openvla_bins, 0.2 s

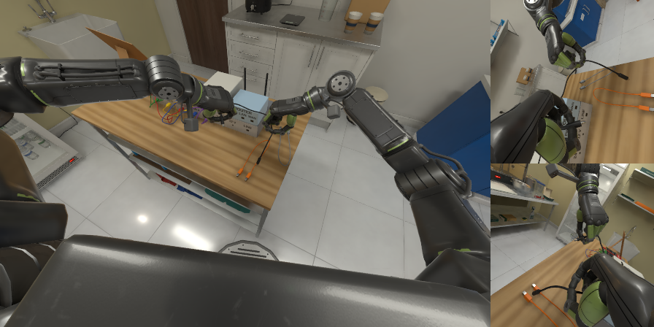R 88 -102 545, -30 62 73, -94 -34 -10, 0, tips 18 38 106, 20 51 108, 7 45 63, -10 43 56, -22 42 51. L -76 -143 535, -8 25 96, -93 32 -16, 0, tips 17 -36 106, 19 -55 108, 7 -45 63, -10 -43 56, -22 -42 51. Base. Head 7 57. Camera 603, 0 -55 -84

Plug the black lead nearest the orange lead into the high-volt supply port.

113 127 148 130 120 132 1 128 129 128 128 127 128 128 128 128 128 128 128 128 128 128 126 118 118 114 138 122 0 128 128 128 128 128 128 128 128 128 128 128 128 128 128 128 128 128 128 128 128
